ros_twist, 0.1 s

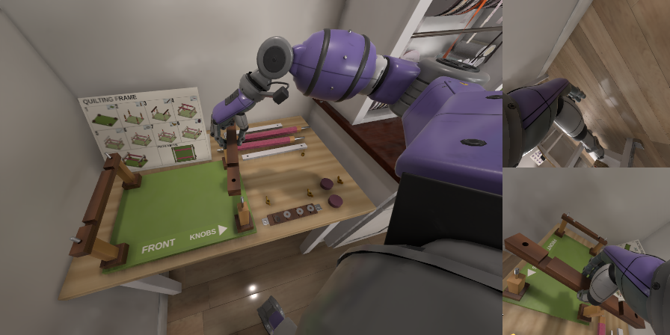R 444 -234 1017, 0 0 -100, 56 83 0, 22, tips 15 27 124, 24 64 125, 6 64 126, -10 43 56. L -196 246 483, -65 -65 -40, 31 -70 64, 96, tips 15 12 123, 21 -106 124, 4 -106 125, -13 -107 122. Base. Head -40 50. Camera 140 -50 1323, 49 -42 -76, -64 -76 0

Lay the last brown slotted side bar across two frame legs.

right_twist: {linear: {x: 0.000, y: 0.008, z: -0.107}, angular: {x: -0.01, y: -0.02, z: 0.40}}
right_gripper: {position: 0.007}
right_thumb: {thumb_x: 0.000, thumb_y: 0.000, thumb_z: 0.000}
right_index: {index_x: 0.000, index_y: 0.000, index_z: 0.000}
right_middle: {middle_x: 0.000, middle_y: 0.000, middle_z: 0.000}
right_ring: {ring_x: 0.000, ring_y: 0.000, ring_z: 0.000}
left_twist: {linear: {x: 0.000, y: 0.000, z: 0.000}, angular: {x: 0.00, y: 0.00, z: 0.00}}
left_gripper: {position: 0.096}
left_thumb: {thumb_x: 0.000, thumb_y: 0.000, thumb_z: 0.000}
left_index: {index_x: 0.000, index_y: 0.000, index_z: 0.000}
left_middle: {middle_x: 0.000, middle_y: 0.000, middle_z: 0.000}
left_ring: {ring_x: 0.000, ring_y: 0.000, ring_z: 0.000}
cmd_vel: {linear: {x: 0.000, y: 0.000}, angular: {z: 0.00}}
head: {pan: 0.00, tilt: 0.00}
